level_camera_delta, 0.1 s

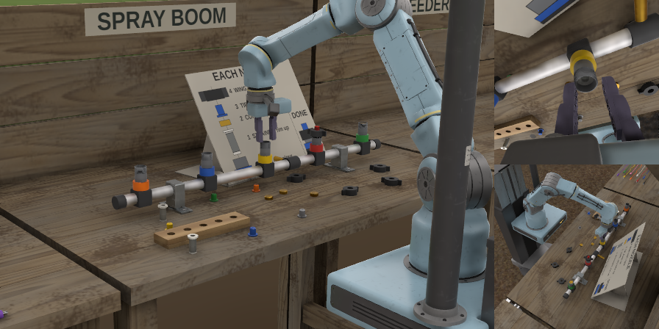R 40 426 1786, 4 100 1, 86 -4 51, 26. Base. Camera 1375, 0 27 96, 100 -1 0

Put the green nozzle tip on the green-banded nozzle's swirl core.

R498493498499502500500 B500500500
